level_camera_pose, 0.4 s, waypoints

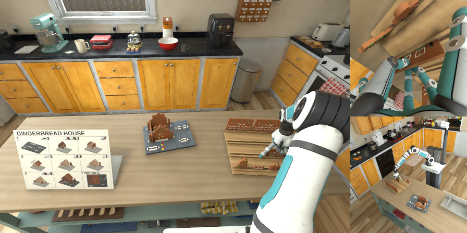R 563 740 531, 24 97 -2, 5 0 100, 4, tips 0 -11 146, 111 -36 131, 6 7 146, -6 7 147, -111 -36 131. Base. Camera 1675, 0 68 73, 100 0 0
R641685383524597498505500600004t500500500i500500500m500500500r500500500l500500500 B500500500

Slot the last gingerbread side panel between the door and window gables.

R640681383524597498505500600014t500526481i490503508m485481483r514481482l510503508
